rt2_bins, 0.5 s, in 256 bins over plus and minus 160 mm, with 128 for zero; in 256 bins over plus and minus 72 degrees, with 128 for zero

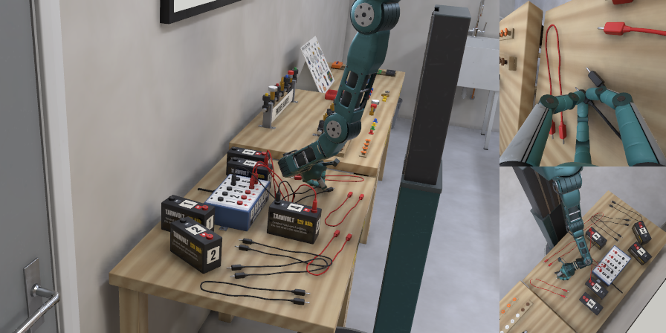R 209 -292 24, -27 -61 -74, 30 68 -67, 6, tips 0 -5 151, 13 7 151, -13 7 152. Base. Camera -56 1632 888, 25 -89 -39, -95 -30 6

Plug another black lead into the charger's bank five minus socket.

0 128 128 141 128 128 128 255 128 131 127 124 125 126 132 126 125 128 128 128
